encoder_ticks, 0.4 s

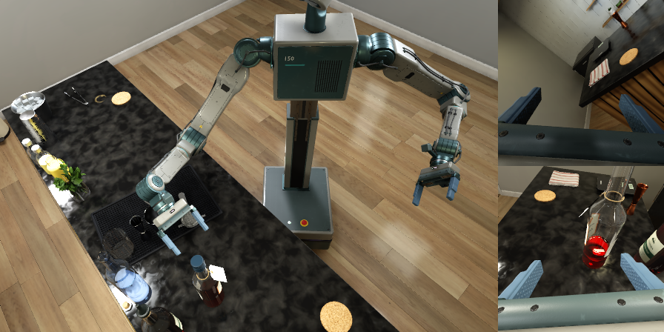R joints 37 34 78 75 -79 121, 734 -394 181, 56 62 -54, 80 -59 16, 110. L joints -6 58 120 51 -16 133, 589 366 223, 91 -40 -10, -31 -49 -81, 110. Torso joints 889. Camera 1189 -121 1168, -60 -9 -79, -6 100 -6
2464,2439,2939,2903,1147,3424,110,1983,2711,3417,2632,1864,3561,110,889

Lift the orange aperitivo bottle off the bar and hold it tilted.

2497,2363,2841,2819,1248,3524,110,2095,2371,3362,2733,1649,3405,110,889
